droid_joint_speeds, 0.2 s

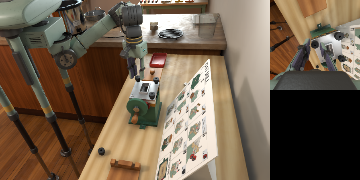R joints -34 114 71 102 -118 -101 -138, 631 -178 176, 0 0 -100, 89 -46 0, 31. Torso joints 618. Base. Camera 750 -908 645, -15 79 -60, 99 12 -9

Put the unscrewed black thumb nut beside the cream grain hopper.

[0.12, -0.30, -0.22, 0.00, 0.22, -0.29, 2.08, 0.74, -0.003, 0.000, 0.000, 0.00]
